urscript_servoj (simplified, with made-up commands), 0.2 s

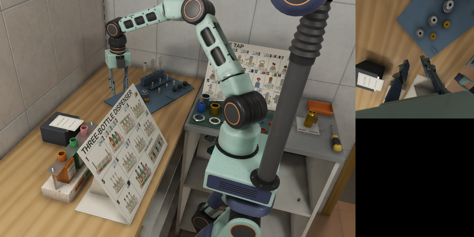R joints 39 45 32 77 -24 64 -137, 582 -200 996, 0 1 -100, -74 -68 -1, 39. Torso joints 391. Base. Camera -11 902 1722, 23 -79 -57, -95 -32 7
servoj([0.6887, 0.7875, 0.5560, 1.3509, -0.4205, 1.1194, -2.3993])
rq_move(183)
set_torso([0.391])
set_base([0.000, 0.000, 0.0000])

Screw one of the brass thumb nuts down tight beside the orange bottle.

servoj([0.7659, 0.8391, 0.5523, 1.3332, -0.4568, 1.0918, -2.5570])
set_base([0.000, 0.000, 0.0002])
